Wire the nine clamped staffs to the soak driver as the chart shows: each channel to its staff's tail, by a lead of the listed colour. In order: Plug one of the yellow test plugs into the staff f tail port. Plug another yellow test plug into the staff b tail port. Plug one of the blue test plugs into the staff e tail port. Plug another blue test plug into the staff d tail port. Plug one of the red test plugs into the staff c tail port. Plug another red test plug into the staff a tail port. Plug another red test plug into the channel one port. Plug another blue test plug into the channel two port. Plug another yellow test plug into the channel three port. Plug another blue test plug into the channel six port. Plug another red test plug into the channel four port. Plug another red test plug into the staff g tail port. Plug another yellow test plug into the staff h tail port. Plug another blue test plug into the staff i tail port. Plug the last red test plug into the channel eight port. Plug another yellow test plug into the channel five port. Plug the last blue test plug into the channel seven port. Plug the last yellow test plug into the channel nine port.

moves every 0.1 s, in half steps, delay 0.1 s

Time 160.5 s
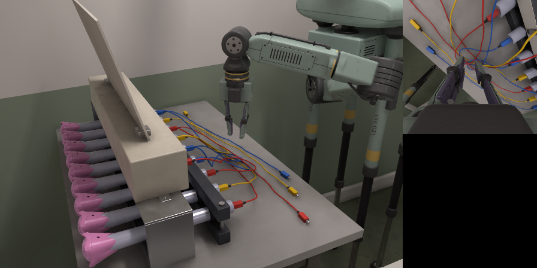C527 R523616475499600500402499518023e612577463

R563512404500474498500e564516506
R563512404498474498500e560516508
R563512404498474500500e552514509
R563512406498474500500e546514509
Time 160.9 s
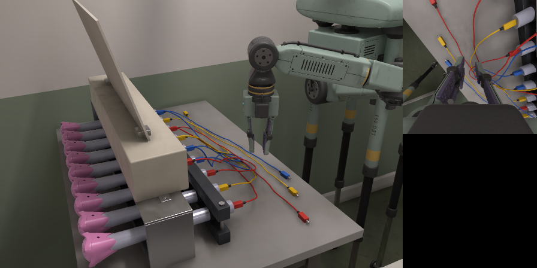C527 R537618454500600500400500500023e625581464

R561512407500474498500e538512508
R561514407500474498500e532512507
R558528413498474500500e529516505
R550548425498474500500e527524504
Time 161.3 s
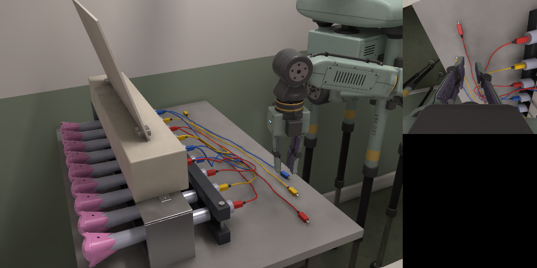C527 R550621434500600501402500480023e633584465

R534560448498476498500
R514560477500482498500
R501544496498490500500
R500522500
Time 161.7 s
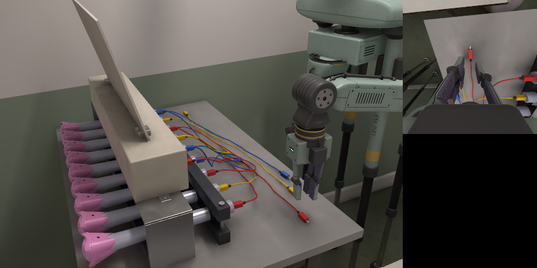C527 R556633426500600501406500466023e635590465

hold
R498498502500500500500
hold
R500500500
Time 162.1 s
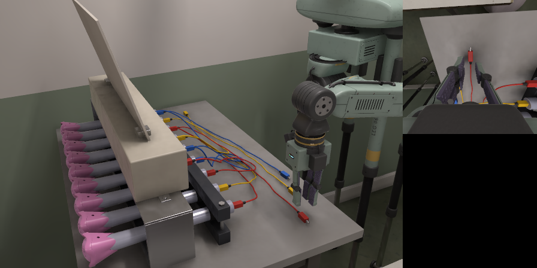C527 R556635426500600500406500465023e636590465

hold
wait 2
R498512498500498500500
R498526498
R498536498500498500500
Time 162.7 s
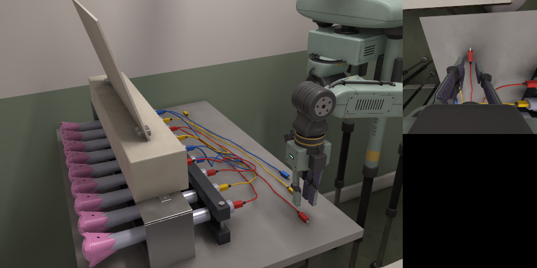C527 R556636425500600500407500464023e636592465

R500540498500498500500e504510499
R500534500e504510499
R500524500
R500514500
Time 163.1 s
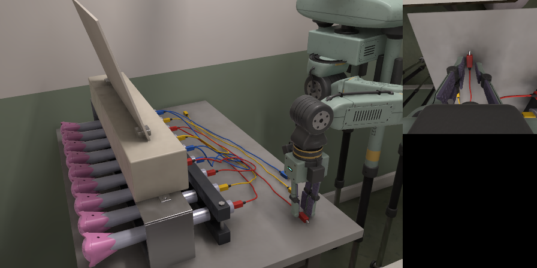C527 R556644425500600500407500463023e636594464

hold
hold
R500500500500500500477
hold
hold
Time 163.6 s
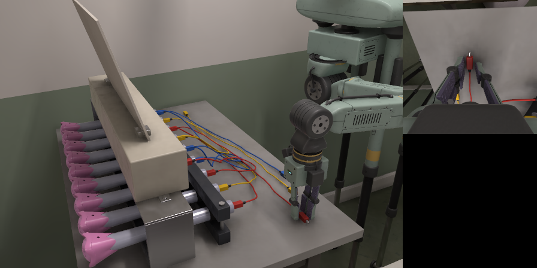C527 R556645425500600500407500463021e636595464

hold
hold
hold
hold
